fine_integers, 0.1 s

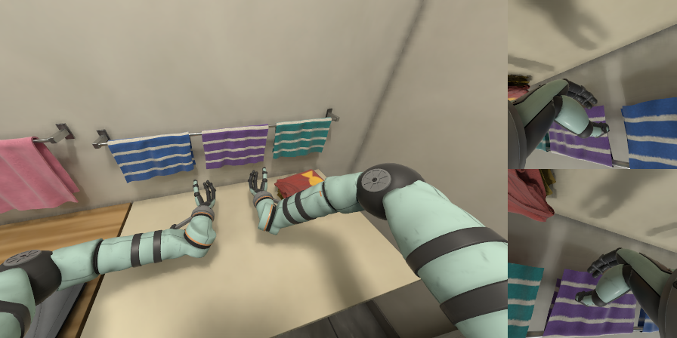R 714 -21 900, 87 -11 48, 45 58 -68, 39, tips 13 14 105, 18 65 105, 4 65 106. L 653 183 896, 79 38 48, -61 40 68, 39, tips 12 -14 104, 18 -65 105, 3 -66 105. Base. Head 0 23. Camera 214 1 1287, 80 0 -60, 0 -100 0
71418,-2083,89983,-4111,10312,-9107,3883,1266,1382,10475,1785,6505,10547,356,6546,10570,65286,18288,89591,2511,11182,12064,3904,1231,-1382,10448,1768,-6522,10547,314,-6571,10545,0,0,0,-1,3989

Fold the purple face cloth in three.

72432,-2407,89846,-5154,9370,-9823,3897,1278,1358,10476,1782,6510,10544,359,6552,10566,66413,17467,89645,3598,10556,13015,3920,1243,-1358,10449,1764,-6527,10545,317,-6577,10541,0,-2,5,-22,3988
